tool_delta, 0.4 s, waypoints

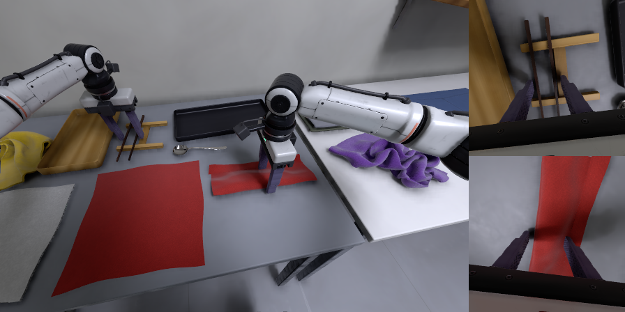R 92 446 321, 0 100 0, -19 0 98, 72. L -356 440 493, -1 100 8, 99 0 12, 56. Base. Head 0 48. Camera 467, 0 74 67, 100 0 0

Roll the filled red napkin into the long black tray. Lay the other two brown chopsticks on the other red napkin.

R500500505 L500499506500500500500 B500500500
